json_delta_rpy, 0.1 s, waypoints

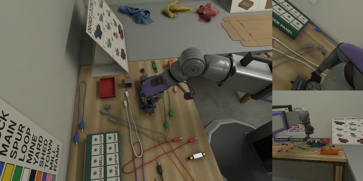R 704 -166 89, 0 0 -100, 100 -8 0, 0, tips 15 37 121, 16 63 122, 7 32 72, -8 28 65, -17 31 57. Base. Camera 804 128 625, -8 -55 -83, -99 14 0

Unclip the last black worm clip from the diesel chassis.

{"arm": {"position": {"x": 4.7, "y": 20.1, "z": 1.3}, "rotation": {"roll": 0.0, "pitch": -0.1, "yaw": -4.5}, "thumb": {"thumb_x": 6.3, "thumb_y": 33.8, "thumb_z": -20.7}, "index": {"index_x": 6.7, "index_y": -35.9, "index_z": -16.8}, "middle": {"middle_x": 0.1, "middle_y": 0.0, "middle_z": -0.6}, "ring": {"ring_x": -0.2, "ring_y": -0.3, "ring_z": -0.4}, "little": {"little_x": 0.2, "little_y": 0.2, "little_z": 0.5}}, "base": {"forward": -0.4, "left": -0.3, "turn_left": 0.0}}
